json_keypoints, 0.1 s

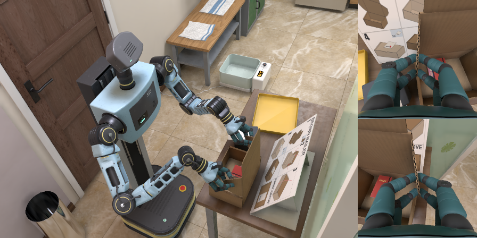R 561 -123 165, 75 12 -65, 16 -99 0, 0, tips 18 -8 128, 19 4 130, -19 8 129, -19 -4 130. L 559 115 165, 75 -12 -65, -15 -99 1, 0, tips 19 6 129, 19 -6 130, -19 -8 130, -19 4 130. Base. Camera 824 -773 1348, -39 55 -74, 88 46 -11
{"right": {"points": [471.6, -137.6, 243.3, 559.8, -113.2, 165.0, 563.0, -133.0, 165.0], "thumb": [18.5, -7.9, 128.2], "index": [18.6, 4.5, 130.2], "middle": [-18.6, 8.5, 129.0], "ring": [-18.6, -3.9, 129.5]}, "left": {"points": [469.7, 129.7, 243.2, 557.9, 105.4, 164.8, 560.9, 125.2, 164.7], "thumb": [18.8, 6.2, 129.3], "index": [18.6, -6.1, 129.9], "middle": [-18.6, -7.8, 129.6], "ring": [-18.6, 4.5, 129.8]}, "base": [0.0, 0.0, 0.000]}

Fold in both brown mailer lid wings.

{"right": {"points": [462.7, -106.0, 235.5, 557.8, -99.5, 161.9, 557.0, -119.5, 161.8], "thumb": [18.6, 11.9, 116.3], "index": [18.6, -31.4, 100.3], "middle": [-18.6, -24.7, 104.0], "ring": [-18.6, 30.4, 101.1]}, "left": {"points": [460.7, 98.2, 235.9, 555.7, 90.9, 162.3, 554.9, 110.8, 162.0], "thumb": [18.6, -15.9, 115.1], "index": [18.6, 29.7, 101.4], "middle": [-18.6, 27.4, 102.4], "ring": [-18.6, -29.9, 102.3]}, "base": [0.0, 0.1, 0.000]}
